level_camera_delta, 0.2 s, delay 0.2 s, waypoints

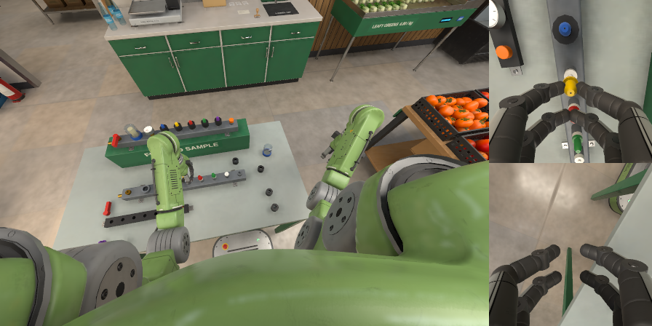R 402 661 385, 0 100 0, -81 0 -58, 22, tips 18 -19 146, 18 19 147, -18 19 146, -18 -19 146. L -262 691 301, 0 100 0, -6 0 100, 9, tips 18 12 146, 18 -13 146, -18 -6 143, -18 6 144. Base. Head -10 62. Camera 1632, 0 88 47, 100 0 0

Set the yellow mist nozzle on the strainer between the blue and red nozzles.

R499500500500501500499t500500500i500499500m500499500r500501499 L501524501500500500491t500492497i500512495m500507497r500493497 B500500500 E500500
